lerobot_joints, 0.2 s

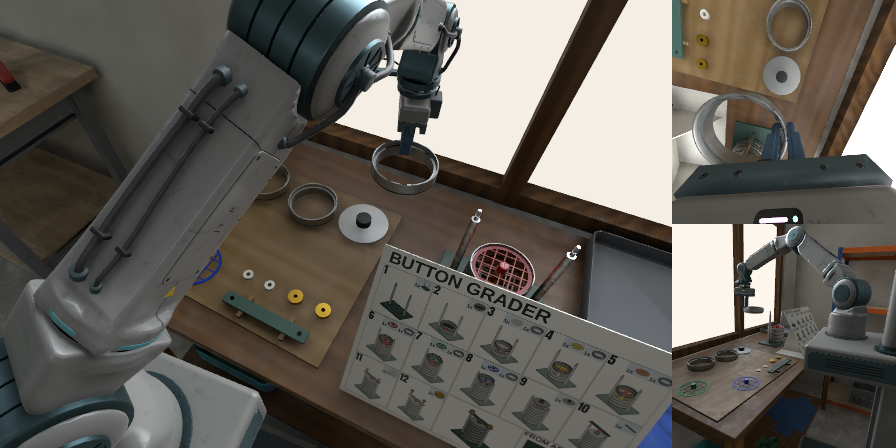R joints 31 48 24 72 -19 63 -108, 656 -190 260, 0 0 -100, 98 22 0, 8. Torso joints 588. Base. Camera 59 -264 753, 59 21 -78, 35 -94 2
{"j1.pos": 31.1, "j2.pos": 47.9, "j3.pos": 23.7, "j4.pos": 72.4, "j5.pos": -19.5, "j6.pos": 63.3, "j7.pos": -108.3, "grip.pos": 7, "t1.pos": 588.5, "forward.pos": 0.0, "left.pos": 0.0, "turn_left.pos": 0.0}

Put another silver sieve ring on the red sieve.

{"j1.pos": 35.6, "j2.pos": 48.0, "j3.pos": 23.7, "j4.pos": 69.5, "j5.pos": -19.2, "j6.pos": 66.1, "j7.pos": -113.7, "grip.pos": 0, "t1.pos": 588.5, "forward.pos": 0.1, "left.pos": 0.0, "turn_left.pos": 0.0}
